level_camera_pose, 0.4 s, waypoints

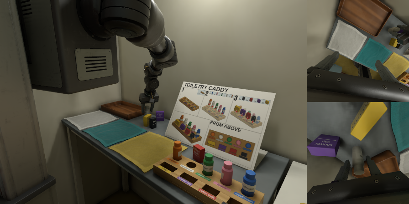R -43 359 1107, -15 93 34, -92 0 -40, 48. L -309 106 1092, 0 100 0, 87 0 -49, 110. Camera 1219, 0 27 96, 100 1 0
R489590527485593534408500460048 L423526523500600500587500451110

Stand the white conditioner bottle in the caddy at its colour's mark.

R489589527485593534408500460045
